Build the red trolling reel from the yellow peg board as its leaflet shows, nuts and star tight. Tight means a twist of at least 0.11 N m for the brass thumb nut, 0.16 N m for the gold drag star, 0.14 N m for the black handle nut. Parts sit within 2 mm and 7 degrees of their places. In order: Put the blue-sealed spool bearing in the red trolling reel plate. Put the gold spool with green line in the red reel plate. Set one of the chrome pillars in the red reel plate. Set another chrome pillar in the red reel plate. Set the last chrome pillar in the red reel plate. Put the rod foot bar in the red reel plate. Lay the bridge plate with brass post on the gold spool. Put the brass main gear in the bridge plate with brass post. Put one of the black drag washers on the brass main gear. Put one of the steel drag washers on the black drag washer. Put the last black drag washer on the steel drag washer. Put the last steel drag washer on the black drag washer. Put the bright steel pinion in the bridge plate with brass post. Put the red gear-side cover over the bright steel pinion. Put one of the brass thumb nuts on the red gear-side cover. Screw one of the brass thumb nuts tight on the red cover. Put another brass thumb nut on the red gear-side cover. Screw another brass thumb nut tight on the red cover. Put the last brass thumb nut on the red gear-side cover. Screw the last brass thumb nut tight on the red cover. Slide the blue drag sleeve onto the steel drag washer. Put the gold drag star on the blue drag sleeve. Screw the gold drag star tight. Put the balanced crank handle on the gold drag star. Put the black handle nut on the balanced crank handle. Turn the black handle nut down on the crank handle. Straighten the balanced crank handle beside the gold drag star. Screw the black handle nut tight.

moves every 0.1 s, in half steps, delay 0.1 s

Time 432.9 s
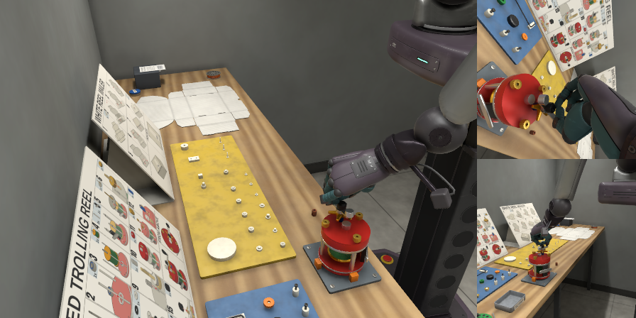C531 R546618401487586548403499475000t514544603i519556609m507545564r490543557l479542552e613490382

R527508530m500500499
R476504510e502520492
R431502490e463518492
R429502468
R456498458
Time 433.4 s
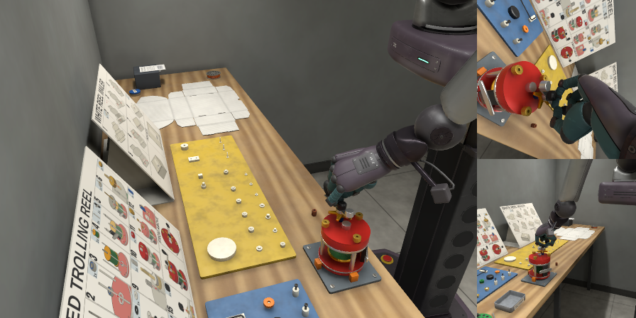C531 R547619404487587548403500474000t517542604i524551609m507545563r490543556l478542551e615493381

R503498470t501504499
R531498486
R547500500i498496497
R556504508t505503499
R558506512t505502499i498495497e544502499
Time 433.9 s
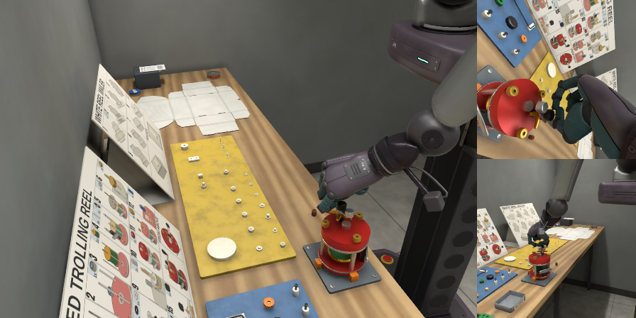C531 R544618400487587548403500474000t513544604i522549607m507545563r490543556l478542551e610491382

R564508518t506501499i499492496
R551510527i501487494
R525508534i503487493
R466502518
R422502498e455518492
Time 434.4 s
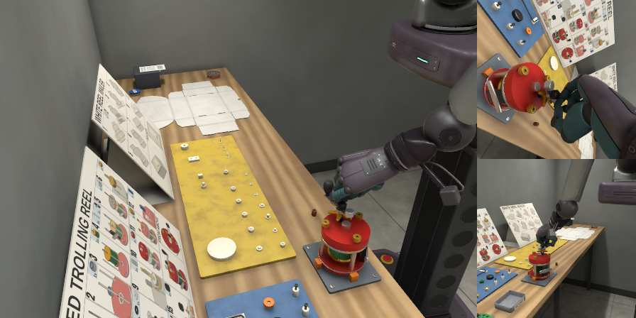C531 R552619404487587548403500475000t517544604i519554610m507545563r490543556l478542551e618491382

R425504468i499490493
R456500458i497493494
R502498468
R532498488t501503499i501494495m500501499r499500499l500501499
R548500499t503500501i501497498m500500501r499500500l500500501
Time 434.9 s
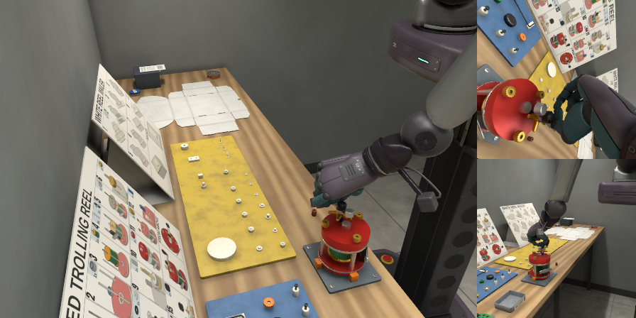C531 R541619400487586549403500474000t515542604i519552609m507545563r490543556l478542551e609492381

R556506508t503502500i501494496m500499503r500499502l501499502
R559508513t504503500i502491495m500499502r500499502l501499502e544504499
R559510513i502489494r501500500l501500500e546508498
R547510523m500501499r500501499l500500499e545514497
R528508532i501487492r500501498e544518495
